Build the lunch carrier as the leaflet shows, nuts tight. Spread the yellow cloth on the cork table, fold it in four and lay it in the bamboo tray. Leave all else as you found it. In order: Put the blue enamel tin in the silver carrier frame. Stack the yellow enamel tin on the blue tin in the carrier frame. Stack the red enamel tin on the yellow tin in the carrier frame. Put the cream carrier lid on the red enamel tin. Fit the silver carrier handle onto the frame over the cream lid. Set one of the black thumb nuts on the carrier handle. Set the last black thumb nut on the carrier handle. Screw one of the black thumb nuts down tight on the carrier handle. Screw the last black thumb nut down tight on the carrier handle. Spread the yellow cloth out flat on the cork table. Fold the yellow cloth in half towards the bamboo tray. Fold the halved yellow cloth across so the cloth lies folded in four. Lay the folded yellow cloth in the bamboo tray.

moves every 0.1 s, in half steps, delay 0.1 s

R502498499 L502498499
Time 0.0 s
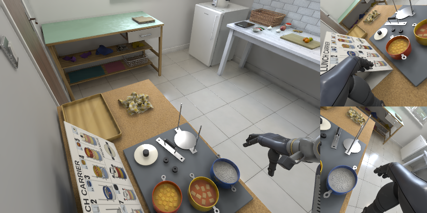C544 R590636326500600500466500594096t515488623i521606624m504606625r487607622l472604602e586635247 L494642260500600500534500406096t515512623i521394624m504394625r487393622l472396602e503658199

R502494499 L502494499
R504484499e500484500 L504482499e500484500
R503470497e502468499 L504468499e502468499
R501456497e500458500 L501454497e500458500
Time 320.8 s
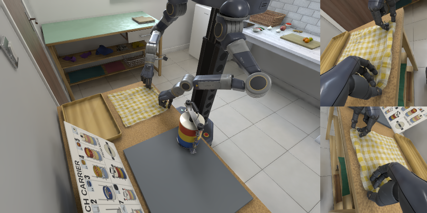C544 R485676484499600500480499402018t515535625i524575625m507561625r490540566l479540559e496623588 L511676433501600499593499463019t514473627i524425626m506452626r490460566l479461560e602605390

Rt500508499 Lt503468489i499510498m499509494r500500497
Rt501510499 Lt503470488i499510498m499510494l501500497
Lt503472489r500500497
Lr500500497l501499498
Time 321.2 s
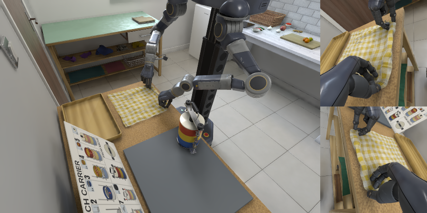C544 R485676484500600500480500402016t515537626i524575625m507561626r490540566l479540559e496623588 L511676433500600499593500463002t517461625i523435624m506453625r490460564l479461558e602605390

Rt501513496i500496500m500494499 Lt500492496m500504498l500500498
Rt501521493i499492499m499491497r500501498l500500498 Lt500493497m500502499r500500497l500500498
Rt502529489i499488498m499488495r500500497 Ll500500498
Rt502525490i499490498m499489495l500500497 Lr500500497l500500498
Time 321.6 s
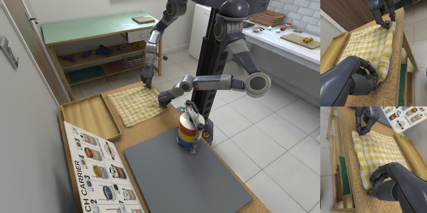C544 R485676485500600500480500402012t515539626i524574625m507558625r490540566l479540559e495623588 L511677434500600500593500463000t518445619i523436623m505461621r491460561l479460555e602605390

Rr500500497 Ll500499498
Ri500496500r500500497l501501498 Lr499499498l500499498
Rr500500497l501501498
Rr500500497l500501498 Ll500499499
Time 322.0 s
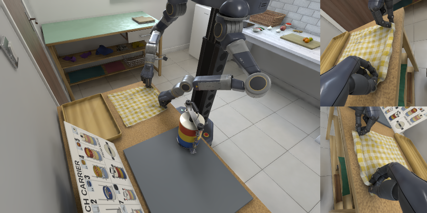C544 R485677484500600500480500402000t516547624i523564623m506558625r490540562l479540556e496623588 L511677434500600500593500463000t518445619i523436623m505461621r491460558l479460553e603605390

Rt502522490m500487495l500500498 Lr500499499l500499499
R499500503r500501497l500500498 L500496500
R497488503m499487495l500501498 L501486497r500498499
R497476503i499497499 L503474495
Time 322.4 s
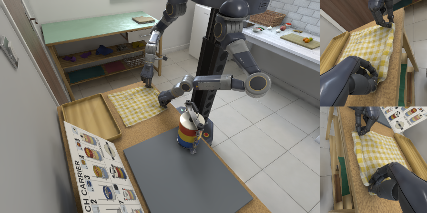C544 R485676484500600500480500402000t518549624i523563624m507558626r491540558l479541553e496622588 L511676433500600500593500463000t518445619i523435624m505461621r490459557l478458551e603605390

R495468504t500521491r499501499l500501499 L502466493
R495464504 L503464495
R495466504r499501499l500500499 L503466495
R497474503r500502499 L503474497t497512505i501497501m501493504r500502507l501502506
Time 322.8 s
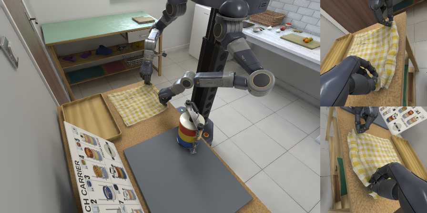C544 R483670485500600500480500402000t518551624i523565624m506557626r490541557l478542552e494621588 L511670432500600500593500463000t518444619i523435624m505461621r490457556l478458551e603601388

Li501500502m501489505r500502510l501503509
R501496502 Lm501490504r500502509
Li500503501
Li500505500
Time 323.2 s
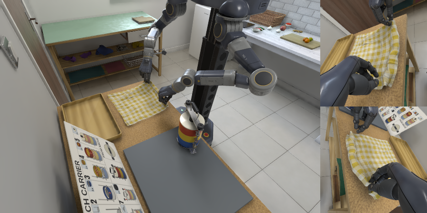C544 R483667485500600500480500402000t518551623i523566624m505557626r490543556l478542551e493620588 L511667431500600500593500463000t518451623i524434626m506454624r490460566l479461559e604599387

Lt498507501i499503500m500495501
Lt501507500i498504500m499495500
Lt501509501i498504500m499495501
Lt500511502i498504500m499494502
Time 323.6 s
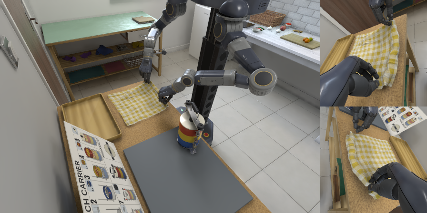C544 R483667485500600500480500402000t518551623i523566624m505557626r490543556l478542551e493620589 L511667431500600500593500463000t518456623i523439626m505451623r490460566l479461560e604599387

Lt499513502i499504500
Lt498513502i499504500m499497501
Lt498513501i500504500
Lt498513500
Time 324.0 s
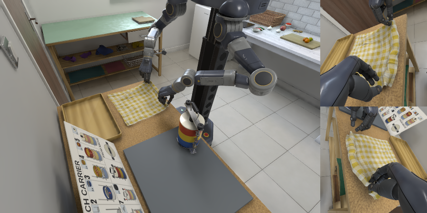C544 R483667485500600500480500402000t518551623i523566624m505557626r490543556l478542551e493620589 L511667431500600500593500463010t517470625i521444626m504446625r490460566l479461560e604599387

Lt498512500
Lt499511500
Lt499506500
hold
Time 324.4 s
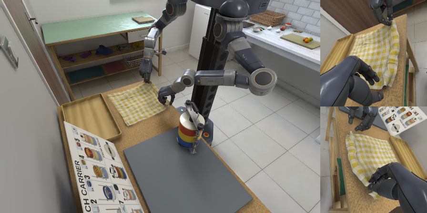C544 R483667485500600500480500402000t518551623i523566624m505557626r490543556l478542551e493620588 L511667431500600500593500463024t515484625i521446626m504446625r490460566l479461560e604599387

hold
L492508522503502508500
L484518539506506513500
L485528537506506511500t500500499
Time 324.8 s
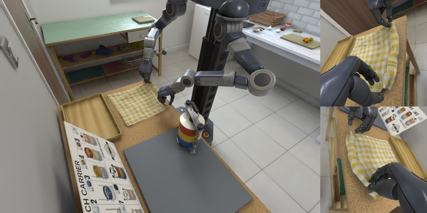C544 R483667485500600500480500402000t518551623i523566624m505557626r490543556l478542551e493620588 L510668433498600501593502462025t515486625i521446626m504446625r490460566l479461560e604600388

L489532525503504508500
L496530514
L500524506
L503512501
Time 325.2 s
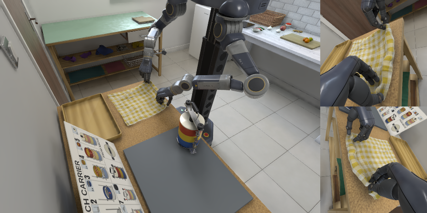C544 R483667485500600500480500402000t518551623i523566624m505557626r490543556l478542551e493620588 L508675439492600503591509460025t515485624i521446626m504446625r490460566l479461560e602607391

L504504499
L515500495
L528500490
L534500488
